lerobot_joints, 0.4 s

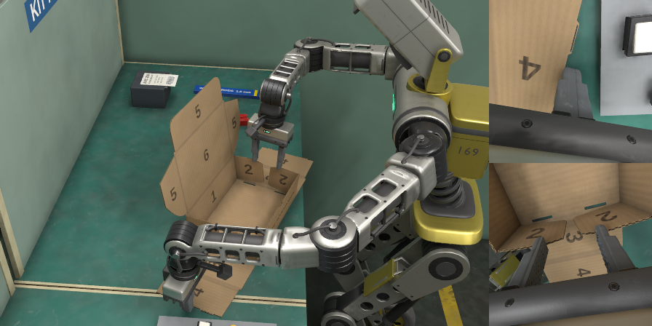R joints 83 10 -83 94 -97 96 5, 403 27 95, 2 1 -100, 98 -22 2, 59. L joints 73 59 -78 60 87 -83 -12, 495 475 13, 0 -6 -100, 19 98 -6, 0. Torso joints 350. Base. Camera 237 1261 1028, 14 -78 -60, -98 -20 3
{"right_j1.pos": 83.2, "right_j2.pos": 10.3, "right_j3.pos": -82.6, "right_j4.pos": 93.9, "right_j5.pos": -97.5, "right_j6.pos": 96.1, "right_j7.pos": 5.2, "right_grip.pos": 53, "left_j1.pos": 72.7, "left_j2.pos": 59.2, "left_j3.pos": -78.3, "left_j4.pos": 59.9, "left_j5.pos": 87.4, "left_j6.pos": -83.2, "left_j7.pos": -11.5, "left_grip.pos": 0, "t1.pos": 350.1, "forward.pos": 0.0, "left.pos": 0.0, "turn_left.pos": 0.0}

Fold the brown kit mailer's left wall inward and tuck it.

{"right_j1.pos": 81.8, "right_j2.pos": 10.5, "right_j3.pos": -83.5, "right_j4.pos": 92.7, "right_j5.pos": -98.0, "right_j6.pos": 95.1, "right_j7.pos": 4.0, "right_grip.pos": 55, "left_j1.pos": 73.2, "left_j2.pos": 59.0, "left_j3.pos": -77.5, "left_j4.pos": 59.8, "left_j5.pos": 88.7, "left_j6.pos": -85.0, "left_j7.pos": -11.9, "left_grip.pos": 0, "t1.pos": 349.0, "forward.pos": 0.0, "left.pos": 0.0, "turn_left.pos": 0.0}
